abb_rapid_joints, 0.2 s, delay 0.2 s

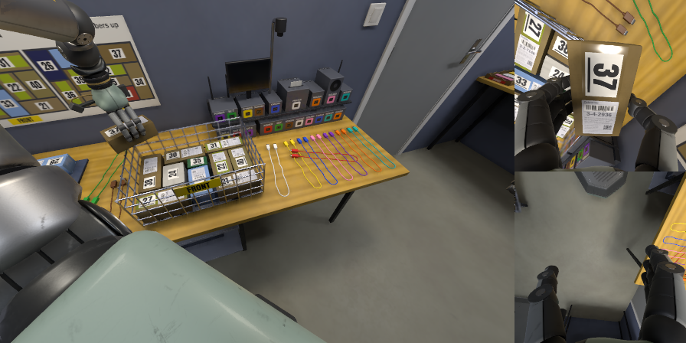R joints 165 39 -141 108 -84 51 75, 438 -305 395, 0 0 -100, 48 88 0, 126, tips 0 -75 145, 23 74 147, 0 74 147, -23 74 147. L joints -8 135 -29 89 -51 45 -7, 370 671 241, 0 0 -100, 23 97 0, 72, tips 0 45 145, 23 -45 147, 0 -45 146, -23 -44 147. Torso joints 690. Base. Head 29 49. Camera 122 39 614, 58 32 -75, 48 -88 0
T_ROB_R: MoveAbsJ [164.9,38.5,-141.0,108.1,-83.7,50.8,75.1], vmax, fine, tool0;
T_ROB_R: g_MoveTo 126.1;
T_ROB_R: Set_thumb [0.0,-75.3,145.1];
T_ROB_R: Set_index [23.0,73.7,146.7];
T_ROB_R: Set_middle [0.0,73.7,146.7];
T_ROB_R: Set_ring [-23.0,73.7,146.7];
T_ROB_L: MoveAbsJ [-7.5,134.8,-29.3,89.0,-50.7,44.9,-7.1], vmax, fine, tool0;
T_ROB_L: g_MoveTo 72.2;
T_ROB_L: Set_thumb [0.0,45.3,144.7];
T_ROB_L: Set_index [23.0,-44.8,146.6];
T_ROB_L: Set_middle [0.0,-44.6,146.5];
T_ROB_L: Set_ring [-23.0,-44.4,146.6];
Set_torso [690.1];
Set_base [0.0,0.0,0.0];
Set_head [28.6,48.7];

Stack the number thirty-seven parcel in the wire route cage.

T_ROB_R: MoveAbsJ [164.8,38.4,-141.0,108.1,-83.6,50.7,75.1], vmax, fine, tool0;
T_ROB_R: Set_index [23.0,73.6,146.8];
T_ROB_R: Set_middle [0.0,73.6,146.8];
T_ROB_R: Set_ring [-23.0,73.6,146.8];
T_ROB_L: MoveAbsJ [-7.7,134.8,-29.2,88.8,-50.7,45.0,-7.1], vmax, fine, tool0;
T_ROB_L: g_MoveTo 57.5;
T_ROB_L: Set_thumb [0.0,30.8,143.0];
T_ROB_L: Set_index [23.0,-37.7,146.4];
T_ROB_L: Set_middle [0.0,-37.5,146.3];
T_ROB_L: Set_ring [-23.0,-36.4,145.8];
Set_base [-36.4,8.1,-13.2];
